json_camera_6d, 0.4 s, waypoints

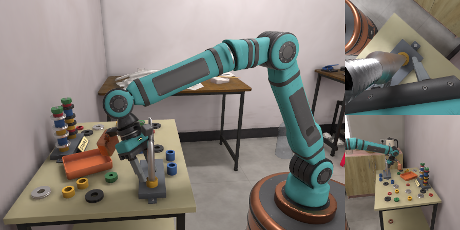R -73 172 774, 37 92 15, -50 33 -80, 46. Camera 489, -1 -94 -35
{"arm": {"position": [-0.073, 0.172, 0.774], "rotation": [0.783, -0.221, -0.581, -0.501, 0.331, -0.800], "gripper": 0.046}}

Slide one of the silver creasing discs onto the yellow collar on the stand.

{"arm": {"position": [-0.176, 0.081, 0.865], "rotation": [0.683, -0.179, -0.708, -0.652, 0.287, -0.701], "gripper": 0.066}}
